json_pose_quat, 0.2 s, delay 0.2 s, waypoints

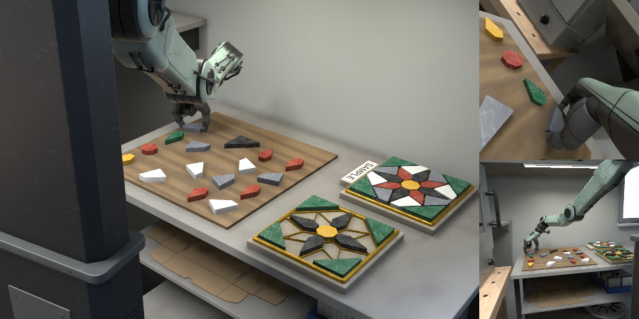R 731 290 31, 17 1 -98, -8 100 0, 35, tips 19 18 149, 19 93 150, 8 53 89, -13 49 80. Base. Camera -711 -634 821, 78 41 -47, 47 -88 1
{"arm": {"position": [0.731, 0.290, 0.031], "rotation": [0.088, -0.041, 0.995, 0.004], "gripper": 0.035, "thumb": [0.019, 0.018, 0.149], "index": [0.019, 0.093, 0.150], "middle": [0.008, 0.053, 0.089], "ring": [-0.013, 0.049, 0.080]}, "base": [0.000, 0.000, 0.000]}

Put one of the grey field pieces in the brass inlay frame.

{"arm": {"position": [0.730, 0.290, 0.030], "gripper": 0.029, "thumb": [0.019, 0.022, 0.149], "index": [0.019, 0.087, 0.150], "ring": [-0.013, 0.049, 0.079]}}
